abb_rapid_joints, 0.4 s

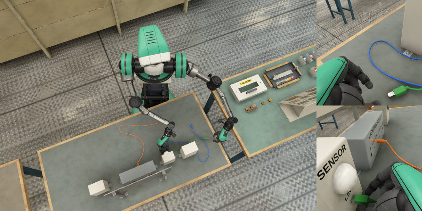R joints 73 -10 -83 52 8 -87 151, 657 83 46, 67 22 -71, 35 -94 3, 8, tips 15 31 124, 16 63 125, 6 45 63, -11 43 56, -22 41 51. L joints 41 63 -24 61 102 -66 -19, 547 479 46, -4 -46 -89, -100 9 0, 12, tips 16 -28 125, 15 -67 126, 6 -43 74, -10 -40 66, -21 -39 59. Torso joints 259. Base. Camera 1018 48 1948, -37 -1 -93, 0 100 -1
T_ROB_R: MoveAbsJ [73.5,-9.9,-82.9,52.5,8.5,-86.6,151.2], vmax, fine, tool0;
T_ROB_R: g_MoveTo 8.2;
T_ROB_R: Set_thumb [14.8,30.9,124.4];
T_ROB_R: Set_index [15.8,63.2,125.4];
T_ROB_R: Set_middle [6.2,45.0,62.8];
T_ROB_R: Set_ring [-10.5,42.7,55.7];
T_ROB_R: Set_little [-22.0,41.5,50.9];
T_ROB_L: MoveAbsJ [40.9,63.4,-23.6,61.5,102.0,-65.6,-19.3], vmax, fine, tool0;
T_ROB_L: g_MoveTo 12.2;
T_ROB_L: Set_thumb [15.5,-27.8,124.8];
T_ROB_L: Set_index [15.4,-66.8,125.6];
T_ROB_L: Set_middle [6.1,-43.2,74.2];
T_ROB_L: Set_ring [-9.9,-40.1,65.9];
T_ROB_L: Set_little [-21.2,-38.7,59.2];
Set_torso [258.9];
Set_base [0.0,0.0,0.0];

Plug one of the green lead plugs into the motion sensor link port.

T_ROB_R: MoveAbsJ [72.5,-7.2,-83.1,57.7,8.0,-89.0,151.9], vmax, fine, tool0;
T_ROB_R: g_MoveTo 8.5;
T_ROB_R: Set_thumb [14.9,30.6,124.3];
T_ROB_R: Set_index [14.8,63.5,125.5];
T_ROB_R: Set_middle [6.2,43.6,70.8];
T_ROB_R: Set_ring [-10.5,40.1,62.6];
T_ROB_R: Set_little [-21.2,39.9,57.1];
T_ROB_L: MoveAbsJ [41.0,63.3,-23.6,61.4,102.0,-65.7,-19.4], vmax, fine, tool0;
T_ROB_L: g_MoveTo 12.1;
T_ROB_L: Set_thumb [15.5,-28.4,124.8];
T_ROB_L: Set_index [15.3,-65.9,125.5];
T_ROB_L: Set_middle [5.8,-43.6,73.8];
T_ROB_L: Set_ring [-9.9,-40.1,65.8];
T_ROB_L: Set_little [-20.9,-38.9,58.8];
